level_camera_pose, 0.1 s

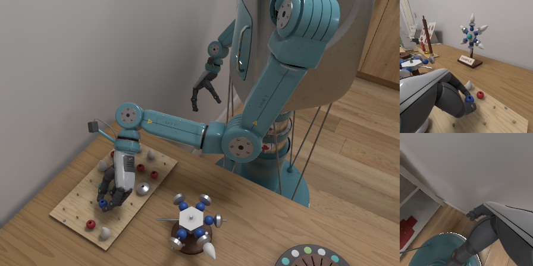R 29 1036 1093, 24 61 -75, -81 56 20, 96, tips 15 -12 123, 21 106 124, 4 106 125. L -235 790 483, -58 74 -35, -53 -1 85, 7, tips 15 -31 124, 15 -62 125, 6 -44 67. Base. Camera 1598, 0 74 67, 100 0 0
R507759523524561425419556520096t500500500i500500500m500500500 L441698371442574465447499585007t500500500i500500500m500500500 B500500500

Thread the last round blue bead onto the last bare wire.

L442695370447581475453497588000t501488497i502511497m500500497
